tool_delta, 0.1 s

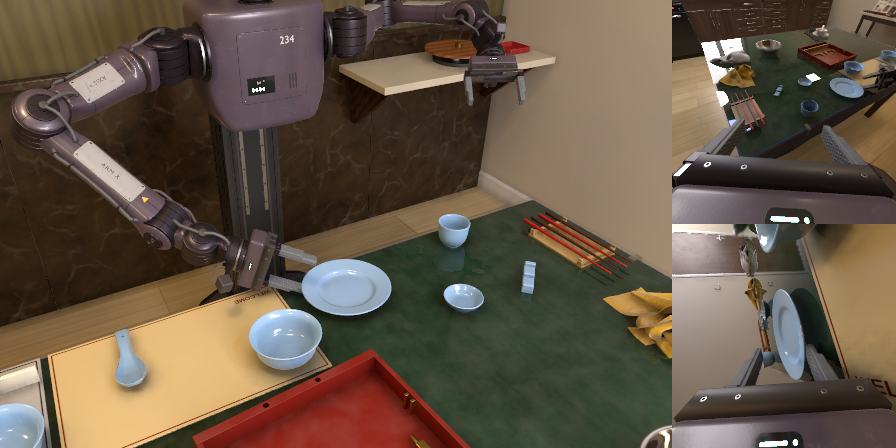R -61 652 871, 94 33 -2, -33 94 0, 61. L 384 444 1291, -4 50 -87, -100 4 7, 110. Base. Camera 695, 0 53 85, 100 0 0

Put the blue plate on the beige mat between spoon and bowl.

R500500503501500500460 L500500500 B500500500
